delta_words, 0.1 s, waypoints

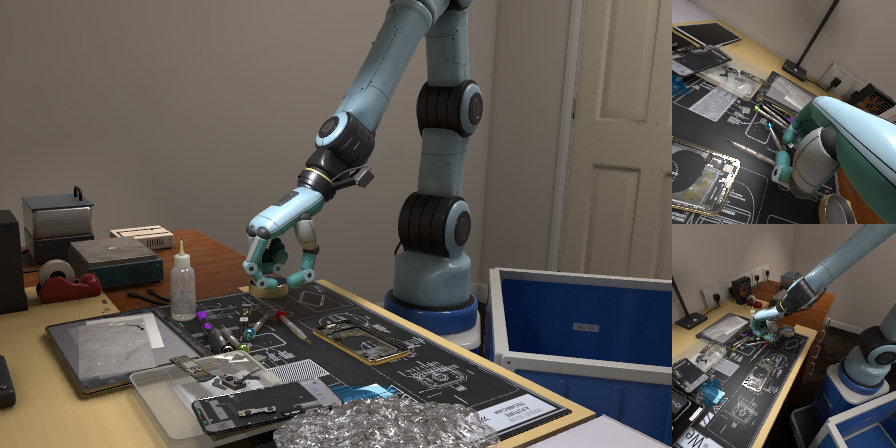R -78 305 933, 2 99 -11, -87 -4 -48, 6, tips 21 39 128, 21 73 130, 8 52 88, -12 48 78, -26 47 71. Camera 361, 0 21 98, 100 -2 0

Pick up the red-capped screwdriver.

R down 13 tipaway 0 open 1t500500499i500500499m500500500r500500501l500500500
